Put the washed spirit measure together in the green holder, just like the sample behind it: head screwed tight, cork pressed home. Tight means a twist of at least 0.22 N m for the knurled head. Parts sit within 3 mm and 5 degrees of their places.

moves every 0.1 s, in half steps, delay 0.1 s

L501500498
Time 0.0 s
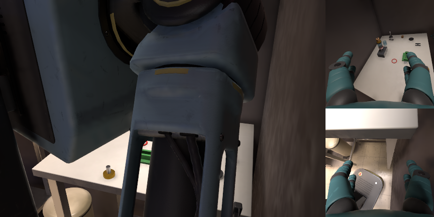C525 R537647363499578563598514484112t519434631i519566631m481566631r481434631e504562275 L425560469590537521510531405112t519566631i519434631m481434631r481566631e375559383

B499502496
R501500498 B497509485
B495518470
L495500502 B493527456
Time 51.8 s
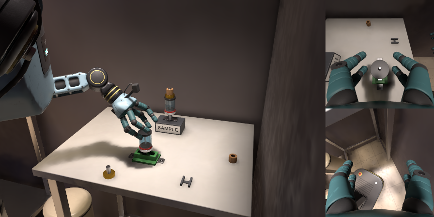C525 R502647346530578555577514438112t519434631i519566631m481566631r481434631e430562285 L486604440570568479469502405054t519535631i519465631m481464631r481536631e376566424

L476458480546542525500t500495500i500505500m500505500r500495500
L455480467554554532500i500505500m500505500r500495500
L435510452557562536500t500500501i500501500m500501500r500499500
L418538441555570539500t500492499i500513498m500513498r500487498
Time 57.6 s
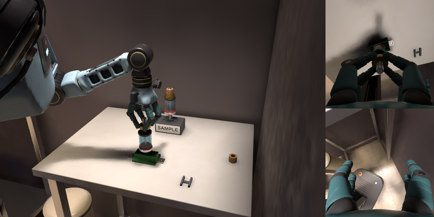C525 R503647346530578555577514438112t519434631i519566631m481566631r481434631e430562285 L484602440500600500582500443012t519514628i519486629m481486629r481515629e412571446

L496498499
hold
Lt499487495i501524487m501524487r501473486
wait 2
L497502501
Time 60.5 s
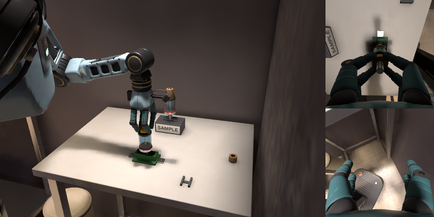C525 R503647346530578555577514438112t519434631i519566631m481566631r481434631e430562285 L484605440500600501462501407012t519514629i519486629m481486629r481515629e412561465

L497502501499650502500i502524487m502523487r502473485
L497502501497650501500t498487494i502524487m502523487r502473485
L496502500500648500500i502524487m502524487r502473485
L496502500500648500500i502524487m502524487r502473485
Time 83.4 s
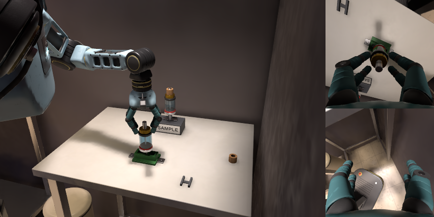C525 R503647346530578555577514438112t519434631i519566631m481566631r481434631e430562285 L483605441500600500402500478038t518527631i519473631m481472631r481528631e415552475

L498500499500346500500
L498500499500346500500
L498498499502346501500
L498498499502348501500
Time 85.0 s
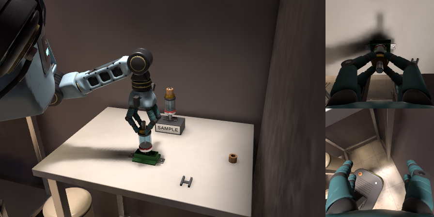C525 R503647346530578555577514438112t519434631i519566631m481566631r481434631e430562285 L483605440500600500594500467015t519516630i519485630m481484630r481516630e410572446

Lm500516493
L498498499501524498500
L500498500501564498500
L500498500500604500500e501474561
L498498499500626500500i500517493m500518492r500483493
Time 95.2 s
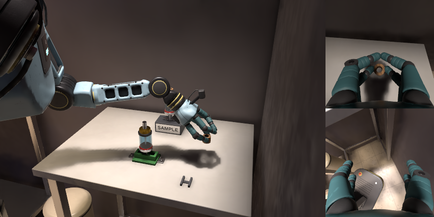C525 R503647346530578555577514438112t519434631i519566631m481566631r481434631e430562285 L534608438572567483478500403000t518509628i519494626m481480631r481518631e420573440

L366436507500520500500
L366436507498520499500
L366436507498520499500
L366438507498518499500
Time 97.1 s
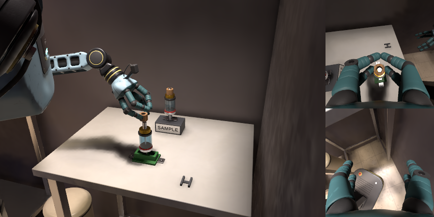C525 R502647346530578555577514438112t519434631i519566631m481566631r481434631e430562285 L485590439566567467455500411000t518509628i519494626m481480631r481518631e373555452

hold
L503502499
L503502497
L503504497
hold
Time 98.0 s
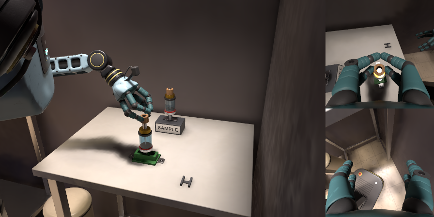C525 R502647346530578555577514438112t519434631i519566631m481566631r481434631e430562285 L486591439567567467455500411000t518509628i519494626m481480631r481518631e373556452

L501528498
L501528498
L500520500
hold
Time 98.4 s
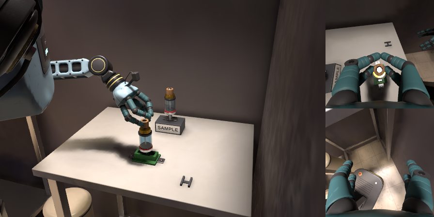C525 R502647346530578555577514438112t519434631i519566631m481566631r481434631e430562285 L486596439567567467455500411000t518509628i519494626m481480631r481518631e373556451

hold
hold
hold
Lt500504501i500496501m500511496r500490496
Lt500513503i500485504m500500499r500502499
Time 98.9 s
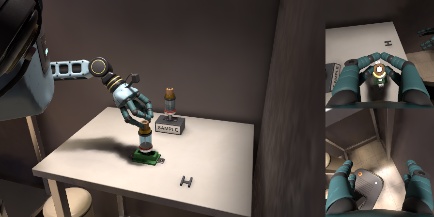C525 R502647346530578555577514438112t519434631i519566631m481566631r481434631e430562285 L486597439567567467455500411000t518509628i519494626m481480631r481518631e373557451

Lt500518503i500479505m500493500r500509500
Lt500515502i500481503m500491500r500510500
Li500488502r500509501
Lm500496500r500504500
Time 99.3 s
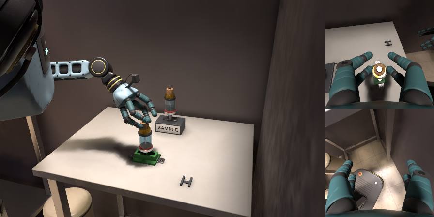C525 R502647346530578555577514438112t519434631i519566631m481566631r481434631e430562285 L486597439566567467455500411035t518526631i519475631m481474631r481526631e373557451

hold
L501498498
L500486500
L497474501
L497472501
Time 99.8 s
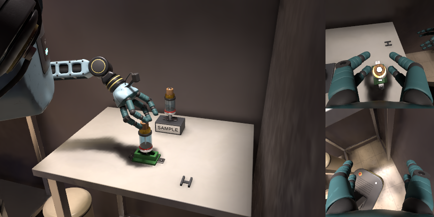C525 R502647346530578555577514438112t519434631i519566631m481566631r481434631e430562285 L486596439567567467455500411040t518528631i519472631m481472631r481528631e373557451

L498478499
L500488500500502500500
L500494500
hold
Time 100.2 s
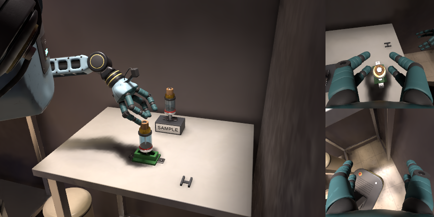C525 R502647346530578555577514438112t519434631i519566631m481566631r481434631e430562285 L486593439566567466455500411040t518528631i519472631m481472631r481528631e373556452

Lt500494500i500507499m500505500r500495500
Lt500488500i500513499m500511500r500489500
Lt500488500i500512500m500511500r500489500
Lt500489500i500511500m500511500r500489500
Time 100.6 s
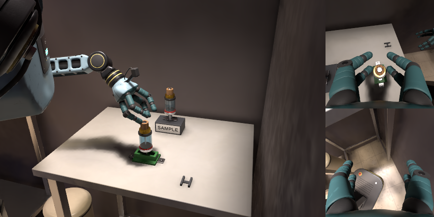C525 R502647346530578555577514438112t519434631i519566631m481566631r481434631e430562285 L486592439566567466454500411025t518520631i519479631m481478631r481522631e373556452

Lt500495500i500504500m500504500r500496500
Lt500497500i500504500m500504500r500496500
Lt500497499i500504499m500504499r500497499
Lt500490496i500515494m500515494r500486494
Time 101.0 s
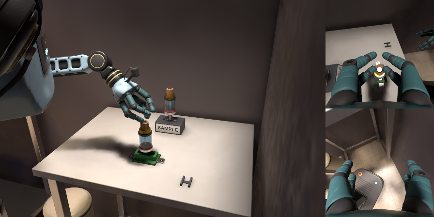C525 R502647346530578555577514438112t519434631i519566631m481566631r481434631e430562285 L486592439566567466454500411010t518513631i519486631m481485631r481515631e373556452

Lt500497499i500504499m500504499r500496499
L501504498t500492497i500512495m500512495r500488495
L501510498t500505502i500494502m500495503r500505503
L501514498i500494502r500505503
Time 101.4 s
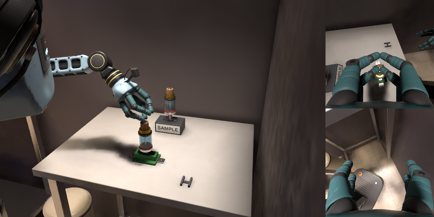C525 R502647346530578555577514438112t519434631i519566631m481566631r481434631e430562285 L486593439566567466454500411000t518507629i519494629m481493628r481507628e373556452

L498514499
L498514499m500496502
L500518500i500499501m500495502r500504502
L500520500r500505502
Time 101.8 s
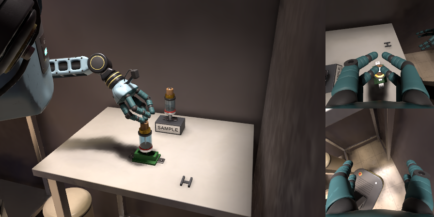C525 R502647346530578555577514438112t519434631i519566631m481566631r481434631e430561285 L486594439567566466454500411007t518512631i519488630m481492629r481509629e373556452

L499522502m500494502
Lm500494503r500507503
Lm500493503
Lm500493504r500509504
Lm500492504
Lm500491504r500510505
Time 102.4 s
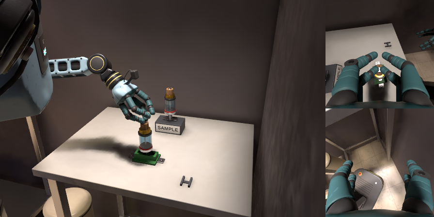C525 R502647345530578555577514438112t519434631i519566631m481566631r481434631e430562285 L485594439567566466454501411008t518512631i519488631m481491630r481508630e373556452

Lr500511505
L501514503m500490505r500512505
L501500503m500490505r500513505
L501494503t500506500i500494500m500482504r500521504
L502494501m500480503r500522503
Lm500483501r500510500
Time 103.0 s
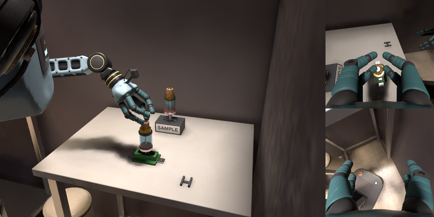C525 R502647346530578555577514438112t519434631i519566631m481566631r481434631e430562285 L485593439566567466454500411013t518515631i519486631m481482633r481520633e373556452

Lm500496499r500496498
L499496497m500506498r500492498
L499496497m500509498r500493498
L500496500t500495500i500505500m500510498r500492499
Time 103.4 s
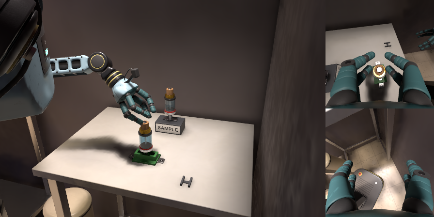C525 R502647346530578555577514438112t519434631i519566631m481566631r481434631e430562285 L486593439566567466454500411020t518518631i519482631m481476632r481521632e373556452

Lm500508499r500493499
Lt500495500i500505500m500506500r500494500
Lm500505500r500496500
Lt500494498i500510497m500509497r500491497
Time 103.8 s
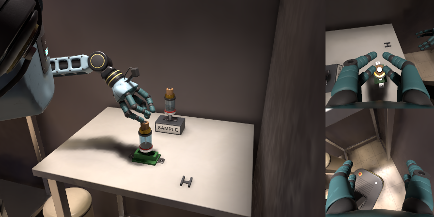C525 R502647346530578555577514438112t519434631i519566631m481566631r481434631e430562285 L486592439566567466454500411010t518513631i519487631m481485631r481514631e373556452

Lt501500500i500501500m500502500r500499500
L499502497
L498508499t500502501m500498501
L500512500
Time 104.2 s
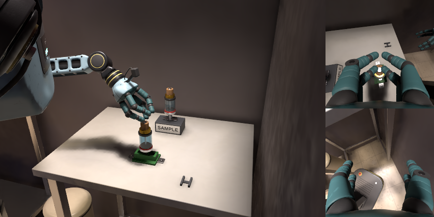C525 R502647346530578555577514438112t519434631i519566631m481566631r481434631e430562285 L486593439566567466454500411006t519512631i519490631m481488631r481511631e373556452

L500514500
L501514498
L499516497
L499518497
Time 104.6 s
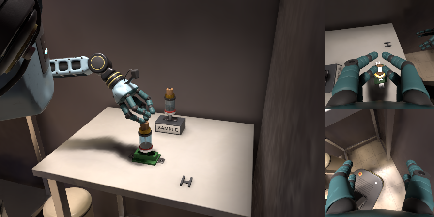C525 R502647346530578555577514438112t519434631i519566631m481566631r481434631e430561285 L486594439567566466454501411007t518512631i519489631m481489630r481512631e373556452

L500522500
L500524500m500499502
hold
hold
Lm500498503
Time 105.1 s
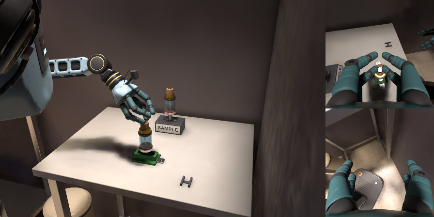C525 R502647345530578555577514438112t519434631i519566631m481566631r481434631e430561285 L486594439567566467454502411007t518512631i519489631m481489629r481513631e373556452

Lr500499500
Lm500498504
L498522499m500497504
L498512499
L501500498r500499499
L501482498m500497503
L499464502t500506500i500494500m500491502r500506500
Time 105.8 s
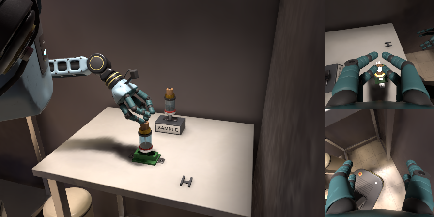C525 R502647345530578555577514438112t519434631i519566631m481566631r481434631e430562285 L485594439567567467454502411007t518512631i519489631m481488632r481512631e373556452

L491450507t500518500i500482500m500479500r500518500
L475450514t500528500i500471500m500472498r500529500
L458464524t500525500i500474500r500526500
L445476534m500486498
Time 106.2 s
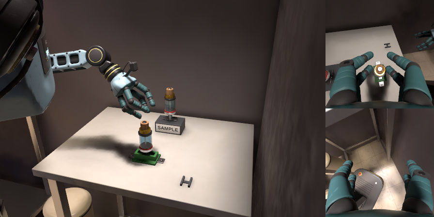C525 R503647346530578555577514438112t519434631i519566631m481566631r481434631e430562285 L484587440566567466454500411038t518528631i519474632m481471633r481526631e371554453

L437486539
L433490542
L432492542
L432492542e459480447
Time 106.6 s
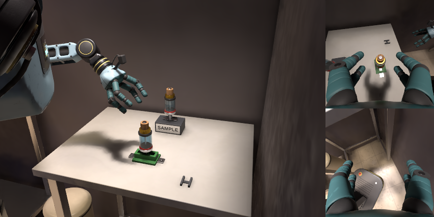C525 R502647346530578555577514438112t519434631i519566631m481566631r481434631e430562285 L475584445566567466454500411069t518543631i519458631m481457632r481542631e363547450

L433492542e470502430
L433494542e483518420
L440494536e496524425
L449496531e501524438
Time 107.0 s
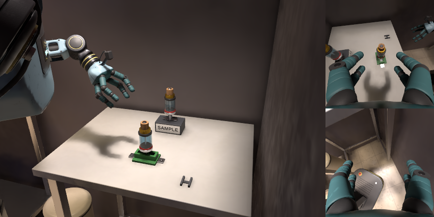C525 R502647346530578555577514438112t519434631i519566631m481566631r481434631e430562285 L463582453566567466454500411070t518543631i519457631m481457631r481543631e357546440

L467498519e505518461
hold
hold
hold
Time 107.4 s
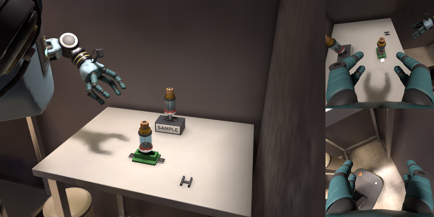C525 R502647346530578555577514438112t519434631i519566631m481566631r481434631e430562285 L456581457566567466454500411070t518543631i519457631m481457631r481543631e357549432

hold
hold
hold
hold
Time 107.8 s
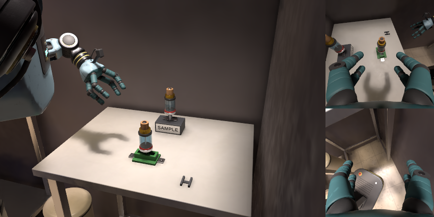C525 R502647346530578555577514438112t519434631i519566631m481566631r481434631e430562285 L456582457566567466454500411070t518543631i519457631m481457631r481543631e358549432

hold
hold
hold
